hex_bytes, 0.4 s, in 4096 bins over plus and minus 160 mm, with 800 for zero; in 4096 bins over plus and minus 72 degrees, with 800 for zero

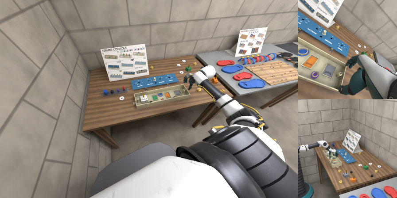R 312 567 581, 0 100 -1, -14 1 99, 66, tips 15 6 125, 24 87 125, 7 87 126, -10 40 66, -21 39 60. Base. Head -25 52. Camera 704, 0 79 61, 100 0 0

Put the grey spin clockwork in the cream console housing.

7FF80180180080080050C80080080080080080080080080080080080080080080074959D825800800
